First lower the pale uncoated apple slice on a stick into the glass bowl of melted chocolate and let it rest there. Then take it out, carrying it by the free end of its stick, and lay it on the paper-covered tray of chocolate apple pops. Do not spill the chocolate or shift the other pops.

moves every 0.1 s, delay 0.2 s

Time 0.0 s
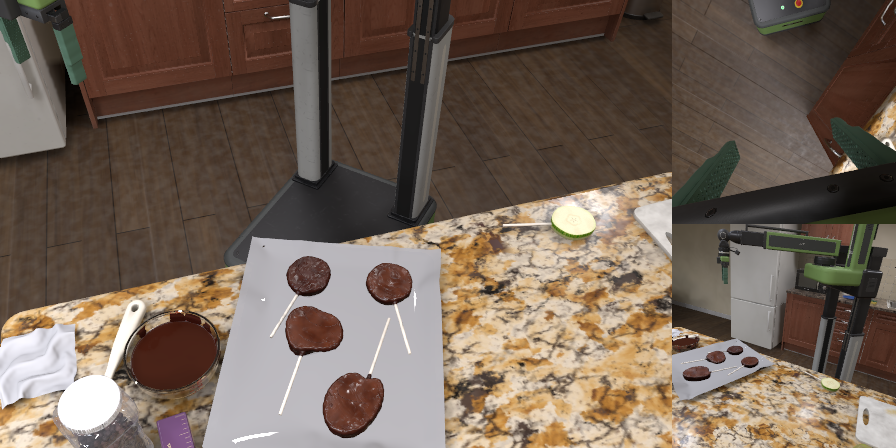C547 R386649473500600500588500452110e403581491

hold
R502500498500499500500
R506500494499498499500
R514500486497496498500
R523500477495493497497
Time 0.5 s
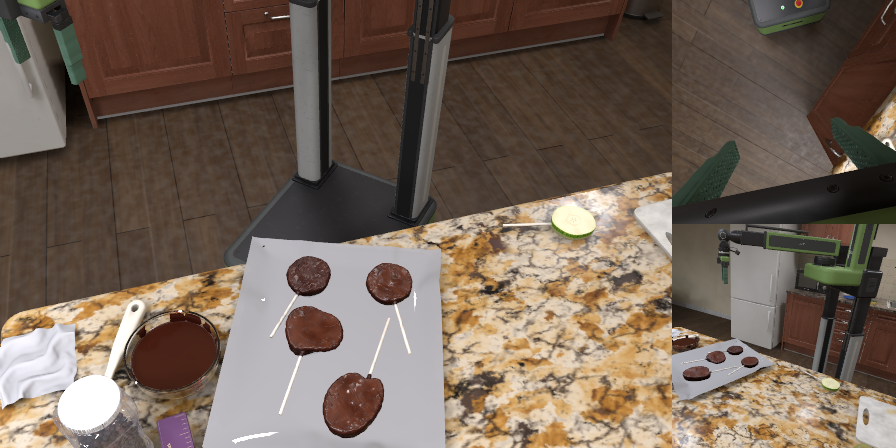C547 R386649473500600500588500452110e403581491

R535499468493489496500
R545498460491486494497
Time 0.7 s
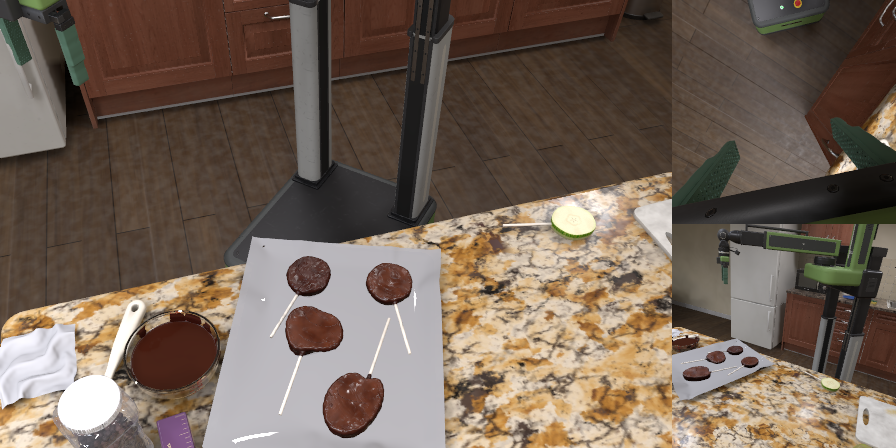C547 R388649471501600499589499454110e403581491

R553497456490484493500
R557496454490483493495
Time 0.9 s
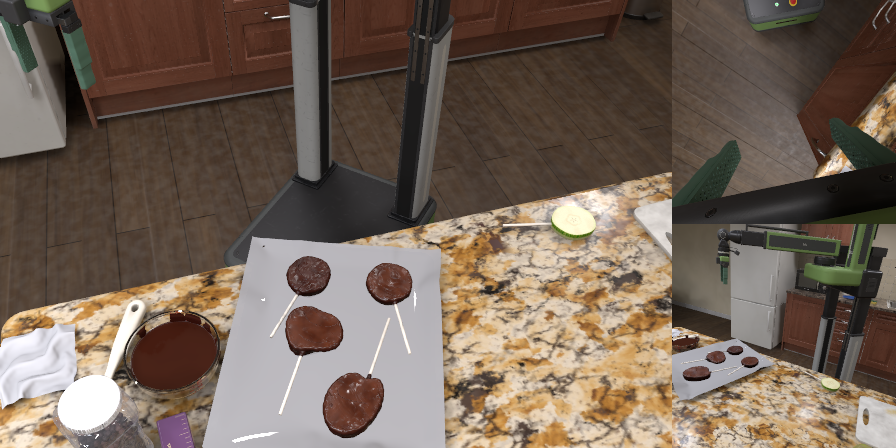C547 R392648467503600496591496458107e406581489

R560495455489482493500
R562494457489482493495
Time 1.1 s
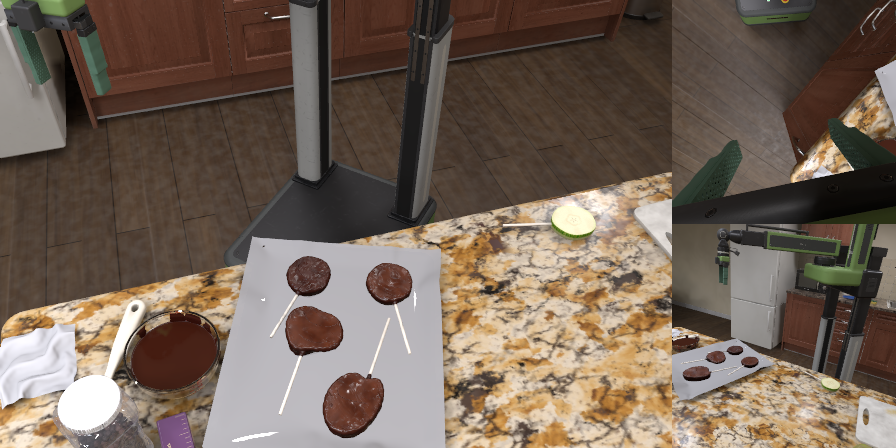C547 R400648460507599491594491467104e411581485

R563493460489482492500
R565492462489482492493
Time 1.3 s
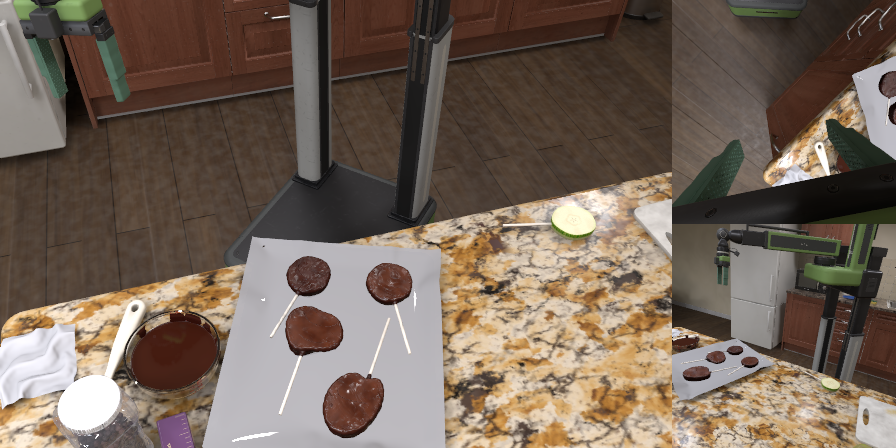C547 R410648452511598487596486477099e416581482

R566491464489482492500
R567490466489482493493
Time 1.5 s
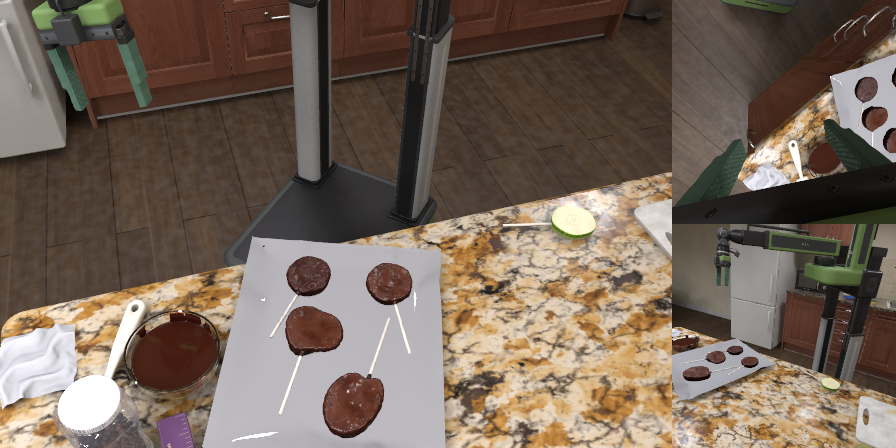C547 R420647446517597483597481487094e422581479

R568490469489482493500
R569489472490482493492
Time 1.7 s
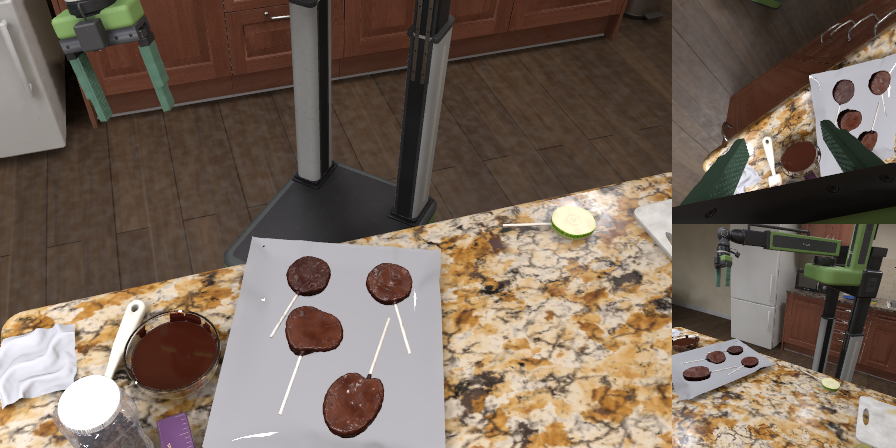C547 R430645440523595479597477499087e427581476

R570489475490482493500
R571489478490482494492
